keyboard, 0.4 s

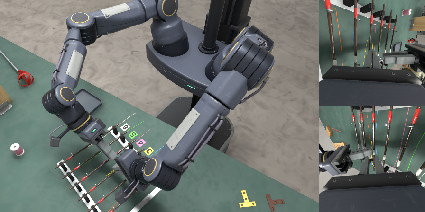R -143 688 349, 57 72 -38, -54 69 49, 15. L -121 715 317, -59 72 37, -50 -68 54, 1. Camera 1579, 1 79 62, 100 -1 0

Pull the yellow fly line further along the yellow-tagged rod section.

R> a32 f3 s30 k6 e12 j6 L> a13 f1 s14 z4
